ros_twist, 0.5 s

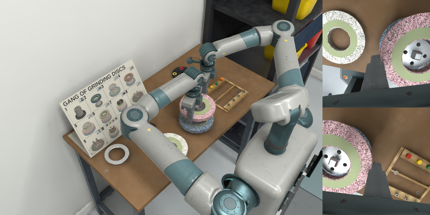R 528 -327 121, 2 -4 -100, 25 -97 4, 0. L 479 -140 117, -1 4 -100, 26 -97 -4, 0. Base. Camera -75 694 1275, 45 -51 -73, -77 -64 -2

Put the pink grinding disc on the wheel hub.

right_twist: {linear: {x: 0.000, y: 0.004, z: -0.040}, angular: {x: 0.00, y: 0.00, z: 0.00}}
right_gripper: {position: 0.000}
left_twist: {linear: {x: 0.000, y: 0.004, z: -0.039}, angular: {x: 0.00, y: 0.00, z: 0.00}}
left_gripper: {position: 0.000}
cmd_vel: {linear: {x: 0.000, y: 0.000}, angular: {z: 0.000}}
